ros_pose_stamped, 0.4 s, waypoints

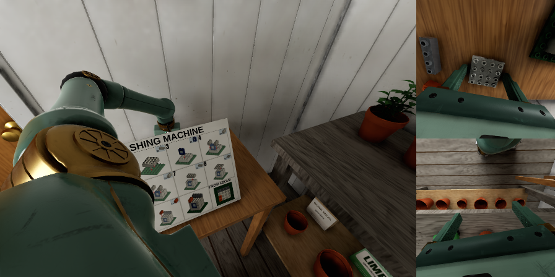R 430 -227 1017, 0 0 -100, 0 100 0, 110. L 319 647 773, 0 0 -100, -91 42 0, 78. Base. Head 55 42. Camera 127 69 1349, 43 61 -67, 82 -57 0
right_pose: {position: {x: 0.4303, y: -0.2270, z: 1.0170}, orientation: {x: 0.000, y: -1.000, z: 0.000, w: 0.001}}
right_gripper: {position: 0.1100}
left_pose: {position: {x: 0.3185, y: 0.6472, z: 0.7734}, orientation: {x: -0.536, y: 0.844, z: 0.001, w: 0.001}}
left_gripper: {position: 0.0783}
base: {forward: 0.0000, left: 0.0000, turn_left: 0.000}
head: {pan: 0.959, tilt: 0.732}

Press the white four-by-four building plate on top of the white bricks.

right_pose: {position: {x: 0.4302, y: -0.2271, z: 1.0169}, orientation: {x: 0.000, y: -1.000, z: 0.000, w: 0.000}}
left_pose: {position: {x: 0.3185, y: 0.6474, z: 0.7734}, orientation: {x: -0.537, y: 0.844, z: 0.001, w: 0.002}}
left_gripper: {position: 0.0446}
base: {forward: 0.0002, left: -0.0001, turn_left: 0.000}
